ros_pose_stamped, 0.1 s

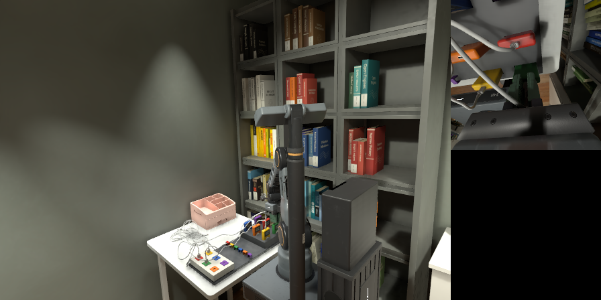R 318 -208 122, -1 0 -100, -1 -100 0, 10. Base. Camera -495 832 762, 74 -65 -18, -67 -74 -6
pose: {position: {x: 0.3185, y: -0.2077, z: 0.1216}, orientation: {x: -1.000, y: 0.007, z: 0.004, w: 0.002}}
gripper: {position: 0.0101}
base: {forward: 0.0000, left: 0.0000, turn_left: 0.000}

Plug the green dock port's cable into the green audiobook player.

pose: {position: {x: 0.3185, y: -0.2077, z: 0.1260}, orientation: {x: -1.000, y: 0.007, z: 0.004, w: 0.001}}
gripper: {position: 0.0009}
base: {forward: -0.0001, left: 0.0000, turn_left: 0.001}
